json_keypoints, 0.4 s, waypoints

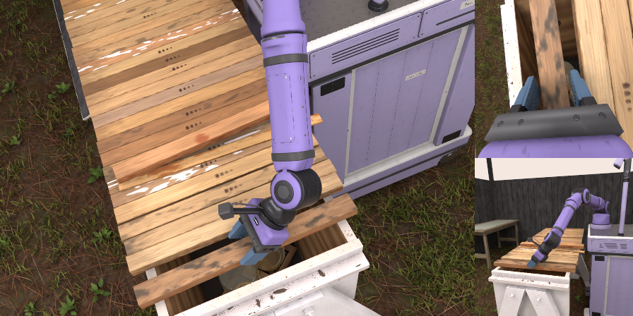R 655 683 329, 66 1 -75, 2 -100 0, 54. Camera 699 1131 1281, -9 -57 -82, -93 35 -14
{"arm": {"points": [575.9, 681.8, 418.4, 654.5, 720.4, 328.4, 656.3, 646.1, 328.7]}}

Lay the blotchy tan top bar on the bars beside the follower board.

{"arm": {"points": [575.7, 681.0, 417.4, 654.5, 700.3, 327.3, 655.6, 666.0, 327.5]}}
